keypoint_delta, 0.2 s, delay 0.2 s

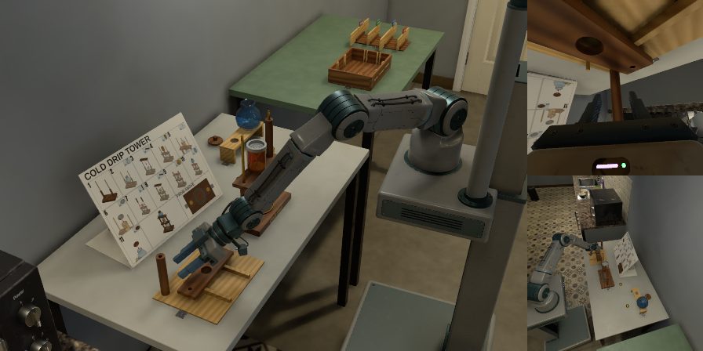R -229 1082 1165, -77 58 -26, 32 0 -95, 50. Base. Camera 1167, -1 56 83, 100 1 0

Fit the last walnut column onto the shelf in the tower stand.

R486510495 B500500500
